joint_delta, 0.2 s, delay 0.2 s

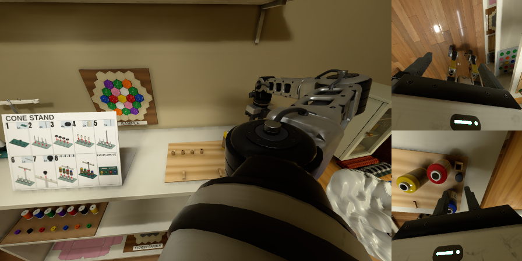R joints 84 121 -101 67 -80 76 -13, 58 -729 136, 0 0 -100, -67 -74 0, 37. L joints 134 42 -114 121 121 -81 70, 341 146 310, 0 0 -100, 0 -100 0, 110. Torso joints 466. Base. Head -66 35. Camera 76 -80 535, 33 -74 -58, -91 -41 0

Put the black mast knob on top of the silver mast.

R584454335417535415345500 E501500
